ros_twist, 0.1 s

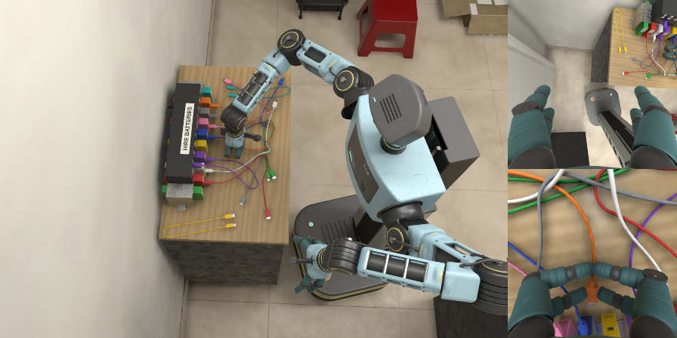R 424 -309 819, 0 0 -100, 44 90 0, 0, tips 19 -5 108, 19 7 108, -19 13 108, -19 -14 107. L 344 227 1154, 29 -21 -93, -21 -97 15, 112, tips 19 66 131, 19 -66 131, -19 -66 131, -19 66 131. Base. Camera 522 477 2435, -8 -39 -92, -97 22 -1

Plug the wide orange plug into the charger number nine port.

right_twist: {linear: {x: -0.019, y: -0.071, z: 0.155}, angular: {x: -0.05, y: -0.03, z: 0.13}}
right_gripper: {position: 0.000}
right_thumb: {thumb_x: 0.000, thumb_y: 0.000, thumb_z: 0.000}
right_index: {index_x: 0.000, index_y: 0.000, index_z: 0.000}
right_middle: {middle_x: 0.000, middle_y: 0.000, middle_z: 0.000}
right_ring: {ring_x: 0.000, ring_y: 0.000, ring_z: 0.000}
left_twist: {linear: {x: 0.000, y: 0.000, z: 0.000}, angular: {x: 0.00, y: 0.00, z: 0.00}}
left_gripper: {position: 0.112}
left_thumb: {thumb_x: 0.000, thumb_y: 0.000, thumb_z: 0.000}
left_index: {index_x: 0.000, index_y: 0.000, index_z: 0.000}
left_middle: {middle_x: 0.000, middle_y: 0.000, middle_z: 0.000}
left_ring: {ring_x: 0.000, ring_y: 0.000, ring_z: 0.000}
cmd_vel: {linear: {x: 0.000, y: 0.000}, angular: {z: 0.00}}
